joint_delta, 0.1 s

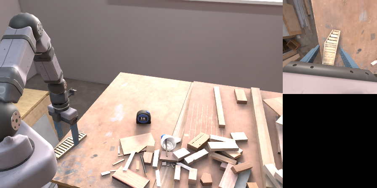R joints -41 56 104 1 20 30, 361 265 35, -1 0 -100, 18 -98 0, 88. Torso joints 928. Camera -73 -614 832, 61 59 -53, 68 -73 -2

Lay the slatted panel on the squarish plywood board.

R493508520503474504500
